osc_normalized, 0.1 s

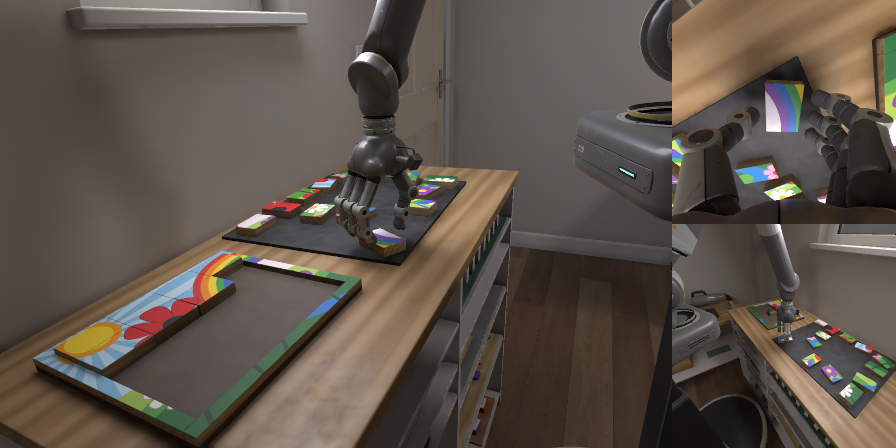R 449 -207 56, 3 2 -100, 81 59 3, 65, tips 0 -46 176, 30 44 178, 0 43 178, -30 44 178. Base. Camera 448 625 385, 10 -93 -36, -99 -7 -8

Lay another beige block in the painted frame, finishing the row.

[0.003, 0.001, -0.040, 0.000, 0.000, 0.000, 0.26, 0.000, 0.010, 0.000, 0.000, -0.011, 0.000, 0.000, -0.014, 0.000, 0.000, -0.011, 0.000, 0.000, 0.000, 0.000]
